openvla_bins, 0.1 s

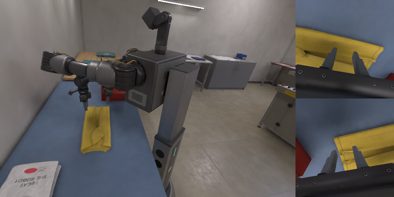R -336 24 1243, -24 89 38, 25 44 -86, 41. L -456 65 1107, -3 89 45, -25 -44 86, 41. Base. Camera 714, 12 -88 -46

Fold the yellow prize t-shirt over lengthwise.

127 130 130 128 127 127 94 125 125 139 126 127 128 96 128 128 128
